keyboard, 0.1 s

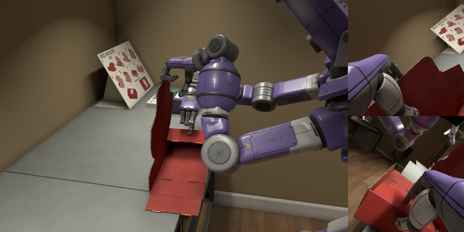R 60 511 1114, -7 93 -37, -15 -37 -92, 21, tips 15 21 124, 15 70 125, 6 43 70, -10 41 62. L -7 312 1018, -34 92 21, 78 40 -48, 39, tips 15 -10 124, 15 -84 126, 6 -44 75, -10 -40 66. Base. Camera 1385, 0 37 93, 100 0 0

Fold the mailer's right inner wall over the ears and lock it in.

R> f1 i4 index 0 1 0 middle 0 0 1
